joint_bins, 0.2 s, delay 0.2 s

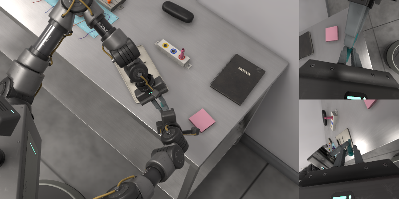R joints 110 -12 -134 64 12 28 -160, 585 240 967, -2 81 -59, 15 -58 -80, 25. L joints -46 135 36 117 -29 -2 -99, 580 275 948, 50 -31 -81, -86 -32 -41, 14. Torso joints 620. Camera 408 -462 2326, 8 49 -87, 100 -7 5

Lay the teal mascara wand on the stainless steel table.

138 129 132 168 110 54 129 58 127 128 128 128 128 128 128 1 129
